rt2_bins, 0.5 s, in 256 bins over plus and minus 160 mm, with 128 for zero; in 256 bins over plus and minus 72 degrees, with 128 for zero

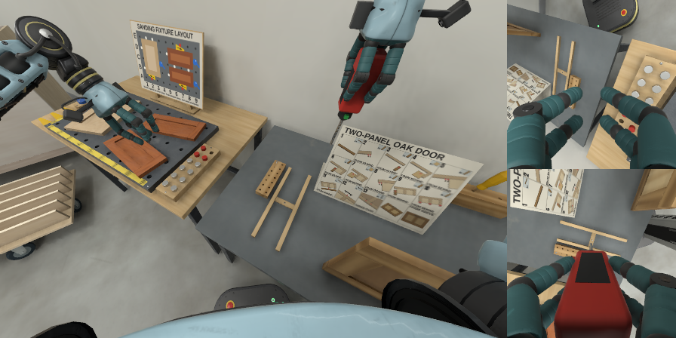R 442 -247 502, -2 0 -100, -95 32 1, 35, tips 18 -25 131, 19 26 130, -19 25 131, -19 -26 130. L 514 241 369, -17 -47 -86, 30 81 -51, 19, tips 19 17 131, 19 -17 131, -19 -18 131, -19 18 131. Base. Camera 131 -8 664, 62 -7 -78, -10 -99 0

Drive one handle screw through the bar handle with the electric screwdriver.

0 128 128 128 128 128 128 210 128 128 128 128 128 128 128 128 128 128 128 128 128 128 128 128 128 128 213 128 128 128 128 128 128 128 128 128 128 128 128 150 114 149
